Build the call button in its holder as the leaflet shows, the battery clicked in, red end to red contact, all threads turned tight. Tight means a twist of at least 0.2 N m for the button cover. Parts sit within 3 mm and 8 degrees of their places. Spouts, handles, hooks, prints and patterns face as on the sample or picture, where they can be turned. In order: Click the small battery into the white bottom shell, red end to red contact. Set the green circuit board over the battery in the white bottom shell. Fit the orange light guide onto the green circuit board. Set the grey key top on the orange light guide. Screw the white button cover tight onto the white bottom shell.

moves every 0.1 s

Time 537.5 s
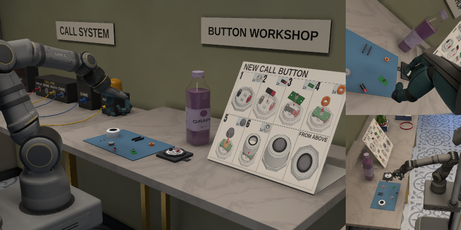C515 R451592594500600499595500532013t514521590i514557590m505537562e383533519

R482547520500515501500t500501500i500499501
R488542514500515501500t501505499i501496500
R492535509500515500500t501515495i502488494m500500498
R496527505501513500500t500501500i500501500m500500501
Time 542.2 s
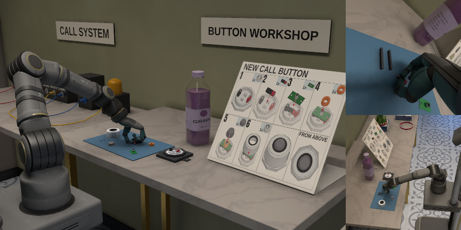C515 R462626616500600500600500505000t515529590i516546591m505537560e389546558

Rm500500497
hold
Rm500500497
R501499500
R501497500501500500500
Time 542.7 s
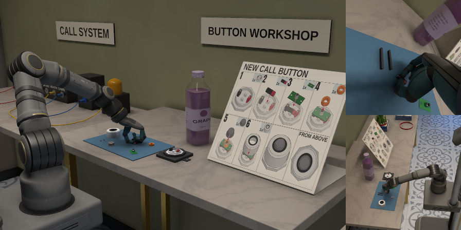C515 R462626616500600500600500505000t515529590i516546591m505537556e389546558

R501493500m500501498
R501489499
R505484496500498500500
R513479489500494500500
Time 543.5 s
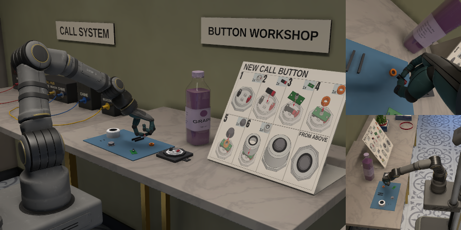C515 R471616608500600500598500519000t515529590i516546591m505538554e399536547

R550495459500474500500
R547498462500474500500
R542500467500475500500
R537502471500476499500e529499487
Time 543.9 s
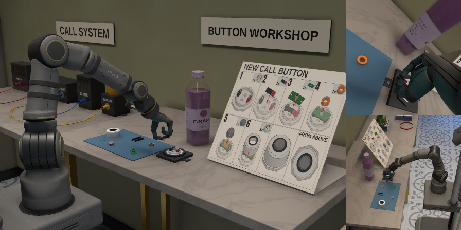C515 R490615594499600500585501552000t515529590i516546591m505538554e415530535

R530505476500478499500e522502495
R522508483500482499500e518504501
R514508490501487499500e513504502
hold
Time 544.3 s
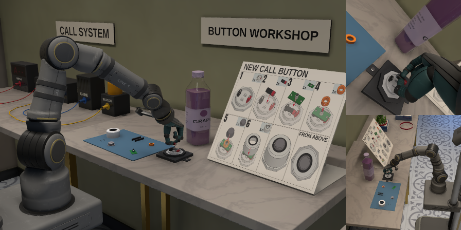C515 R498617587500600500572500570000t515529590i516546591m505538554e421531534

R503503498
R500501500500499500500
hold
hold
hold
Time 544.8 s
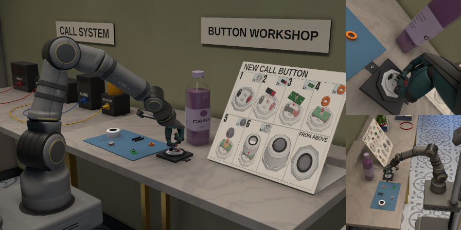C515 R499618587500600501570500572000t515529590i516546591m505538554e422532535

R501500499
R501501499500502500500
R500503499500504500500
R500505500
R500506500
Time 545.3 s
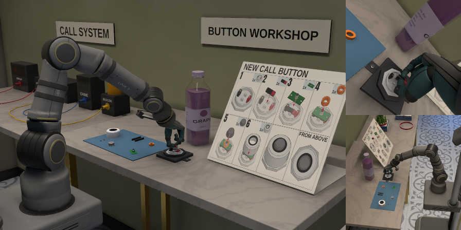C515 R498618586500600501572500570000t515529590i516546591m505538554e422532535

R501506500e500502507
R501506500
R500506500
R500505500
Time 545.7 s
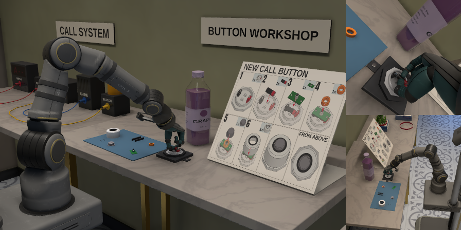C515 R499621586500600501572500569000t515529590i516546591m505538554e422532537

R500505500
R501505500e500502507
R501505500
hold
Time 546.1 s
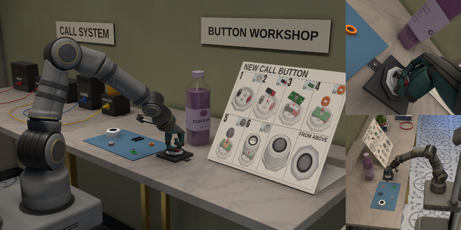C515 R499622586500600501572499569000t515529590i516546591m505538554e422533539

R501500500
hold
R500500500
hold
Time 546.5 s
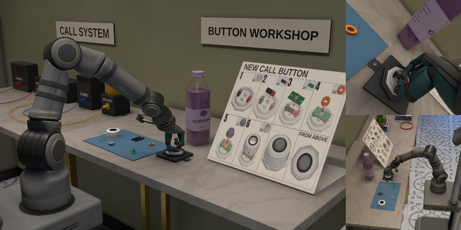C515 R499622586500600501572499569000t515529590i516546591m505538554e422533539

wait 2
Rt500502499i500498499
Rt500501500i500499500
R500500500t500499500i500501500
Rt500498500i500502500
Rt500498500i500502500
Rt500497500i500503500
hold
Rt500499500
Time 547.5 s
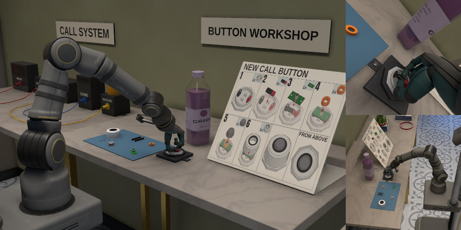C515 R498622586500600501572500569005t515526590i516550591m505538554e422533539

R501499500t500501500
R501496500i499503500m500500502
R501494500499500501500i499502500m500499504
R501492500m500500505e494500503
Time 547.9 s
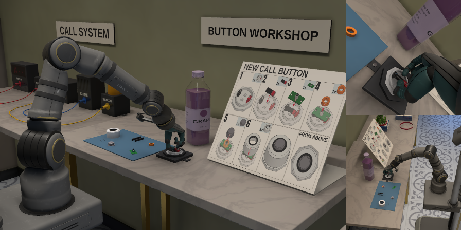C515 R499621586500600500572500569005t515527590i515552591m505537557e421532539

R501492500m500500505e494500503
Rt500500501m500500504e495500502
Rm500499503
Rm500500502
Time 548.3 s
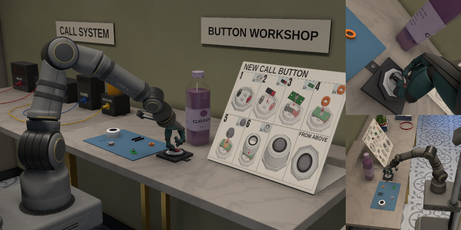C515 R499619586499600500572501569005t515527591i515552591m505536562e420533540

Rt500503500i500497500m500500501
Rt500505500i501496501
Ri501496501
Ri501495500
Rt500503500i500495500
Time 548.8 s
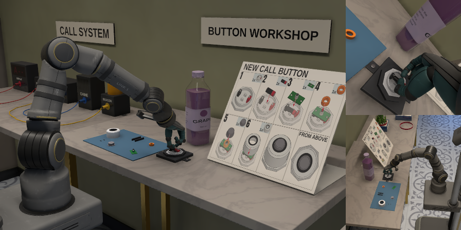C515 R499619586499600500572501569000t515531591i516548592m505537562e420533540

Rt500503500i500495499
Rt500503500i500496500
Rt500504500
Rt500502499i500498499
R500500500t500502498i501497498m500500498
R500501500t500502498i501496498m500500497
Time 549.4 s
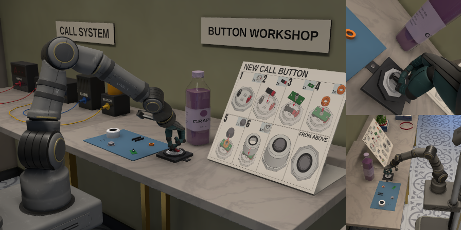C515 R499619586499600500572501569000t515534591i516543592m505537562e420533540

R500503500e498501504
R501505499m500500497e499502507
R500507500e499502507
R500508500e500502507
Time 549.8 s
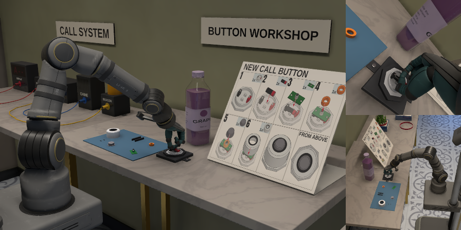C515 R499620586499600500572501569000t515534590i516542592m505537558e420533541

R500509500t501509495i501492494e501503507
R500509500t503515491i503487490m500500499e501503506
R500508500t503517490i503486489m500500498e501503504
Rm500500497
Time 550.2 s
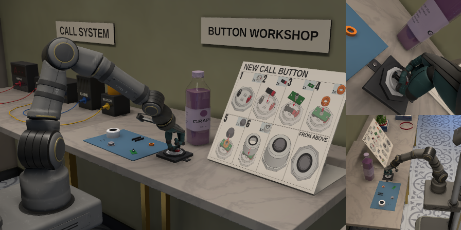C515 R499621586500600500572500569000t514534589i517542590m506537557e420534543

Rt503516491i503486491
Rm500500498
Rm500501498
R501506500
R501502500
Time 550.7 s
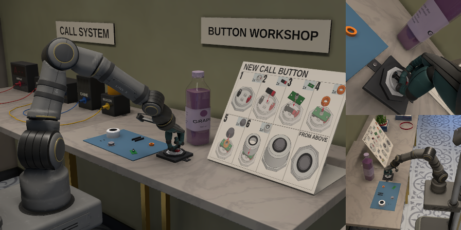C515 R498621586499600500572500569000t514534589i516542590m506538553e420534543

R501498500e495500503
R501491500t502510495i502492495m500500502e492500503
R499484500500501500500t501503499i500500499m500500504e488499502
R492478502500504500500t501492500i499511500m500499505
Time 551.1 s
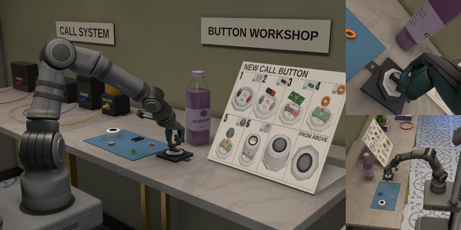C515 R499619586499600500572501569000t514534590i516542591m506538555e417534544

R482477505500507500500t500486501i498517501
R471479508500510500500t500484501i498517501e469491484
R462483510500512500500m500500505
R454488512500514500500
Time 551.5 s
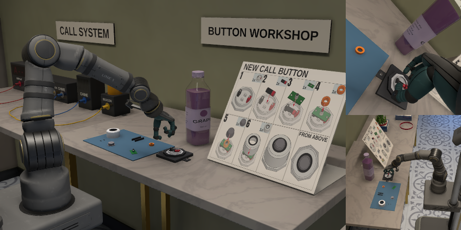C515 R488611589499600500581501559017t514519591i514560592m506537560e407532540

R449491513499515500500
R449493514500516500500
R453496513500516499500
R460501511500516500500
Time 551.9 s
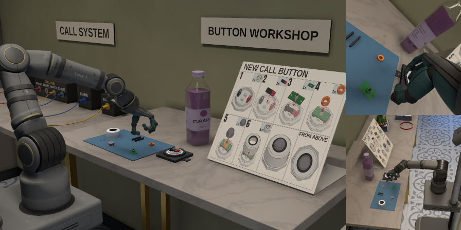C515 R470609594500600500590500543018t514518591i514561592m506537563e384539544

R468506508500516500500
R478508506500514501500
R486510504500511500500
R494507502500507500500
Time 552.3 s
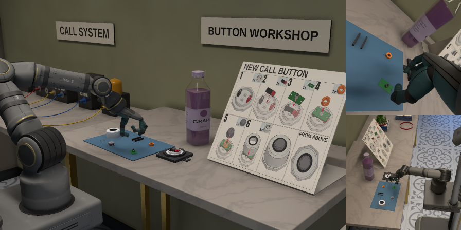C515 R462612596500600500596500527018t514518591i514561592m506537563e371549548

hold
hold
hold
R501509499
R501518498
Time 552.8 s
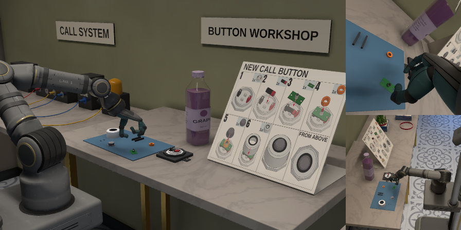C515 R462613596500600500597500526018t514518591i514561592m506537563e370550549

R502525498
R502528499500500501500e505501507
R501525499e505501507
R501521499t500503500i500497500e504501506
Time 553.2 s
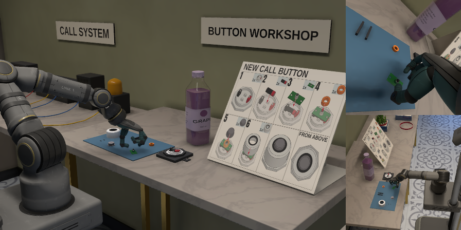C515 R462621595500600500597501526018t514518591i514561592m506537563e372551551

R500514499t500503499i500497499m500500499
R501510500t500502500i500498500m499500500
Rt499501499i500498499
Rt500503499i501497499m500500498
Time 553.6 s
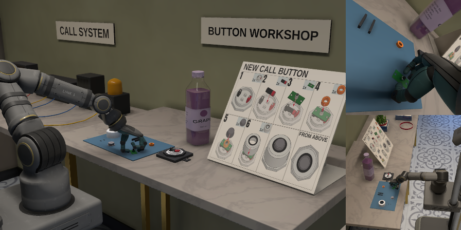C515 R462626595499600500597501526015t514521591i514558591m505537562e373551552

Rt500499500i500499500m500499500
Rt500501500i500497500m500500499
Rt500502500i500497500m500500497
Rt500503499m500500497
Rt500503499i500497499
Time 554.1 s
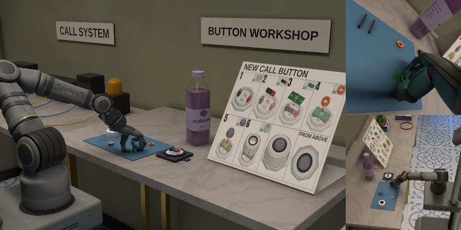C515 R462626595499600500597501526010t514523590i515555591m505537559e373551552

Rt500503499i500497499m500500497
Ri500497500
hold
Rt500502500m500500498
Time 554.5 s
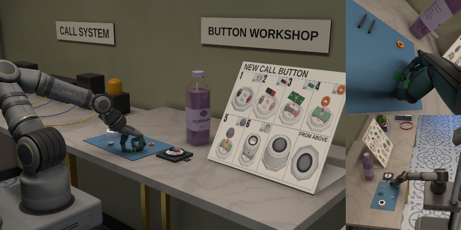C515 R462626595499600500597501526008t514524590i515553591m505537556e373551552

Rt501503499i501497499
Rm500501498
hold
Rt500503499i500496499
hold
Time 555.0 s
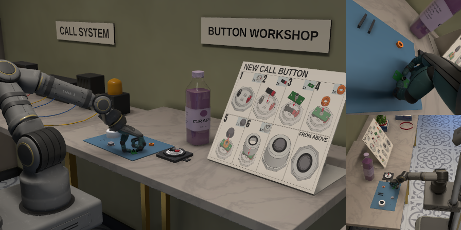C515 R462626595499600500597501526008t515525590i515553591m505538554e373551552

hold
R501499499
R501496499
R501492500
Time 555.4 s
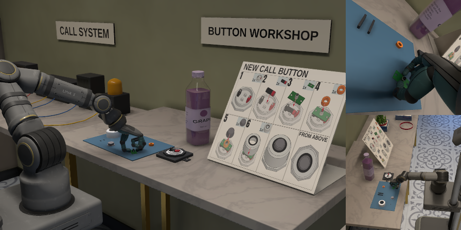C515 R462626595499600500597501526008t514525590i515553591m505538554e373551552

R502487500501499500500
R508481499501497500500
R517477496500494500500
R531476492500490500500
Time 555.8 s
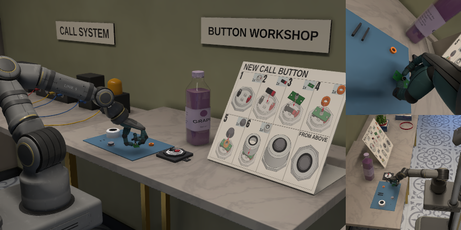C515 R465619595499600500595501530008t514525590i515553591m505538554e374548550

R543478489500487500500
R551484487500486500500
R554489486500485500500
R552495487500485500500
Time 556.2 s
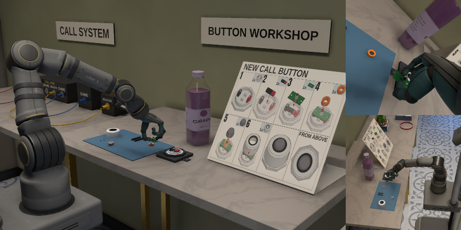C515 R482614590499600500589501546008t514525590i515553591m505538554e393536546

R548498488500485499500
R540501490501485499500
R533504492501485499500
R523506494501487500500
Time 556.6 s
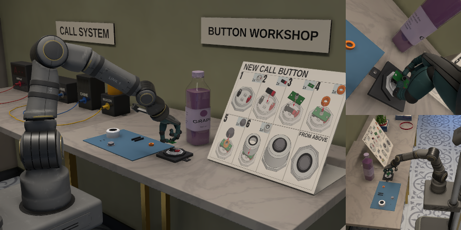C515 R495614587499600500580501560008t514525590i515553591m505538554e412532540

R514508496500490500500e518503503
R507506498500494500500e509503504
Re503502503
R501501500501499500500
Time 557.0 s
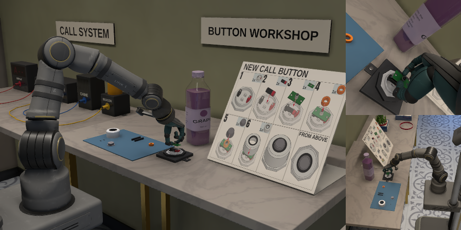C515 R498616586499600500574501568008t514525590i515553591m505538554e417533541

hold
hold
hold
R501501499
R500502499
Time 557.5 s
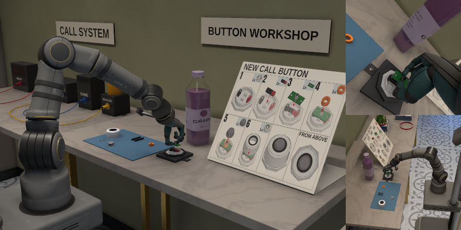C515 R498616586499600501574500568008t514525590i515553591m505538554e417533541

R500504499e498501505
R500505500
R500505500
R501505500
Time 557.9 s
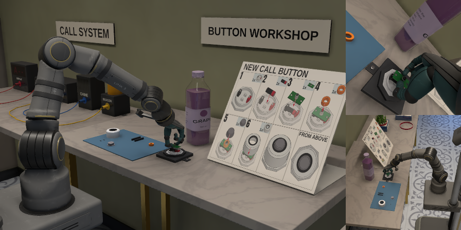C515 R498618586499600500574500568008t514525590i515553591m505538554e417533542

R501505500
R501505500e499503506
R500505500e498503507
R500505500e498503507
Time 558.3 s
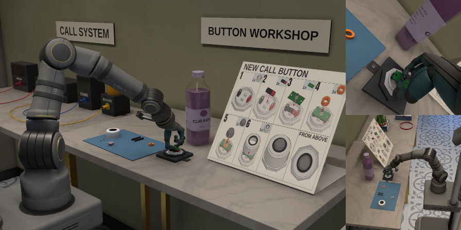C515 R498620586499600500574500568008t515525590i515553591m505538554e417534544

R501505500e499502506
hold
R501500500
hold
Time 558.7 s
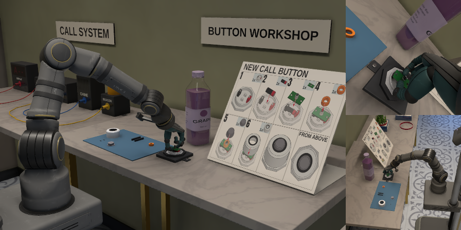C515 R498621586500600501574500568008t515525590i515553591m505538554e417535545

hold
R500500500
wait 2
Rt500502500i501496498
Rt500501500i500498499
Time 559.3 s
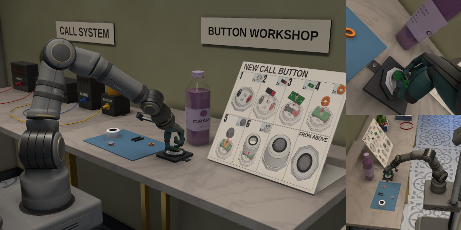C515 R498621586499600500574500568008t514525590i515553591m505538554e417535545

Rt500499500i500501500
hold
Rt500498500i500502500
Rt500497500i500503500
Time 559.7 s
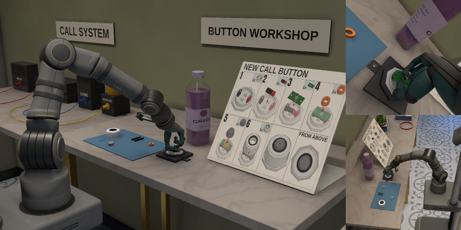C515 R498621586499600500574500568009t514524590i515554591m505538554e417535545

Rt499496500i499505500m500500501
Rt499495500i499506500m500499504
Rm500500505
Rm500500505
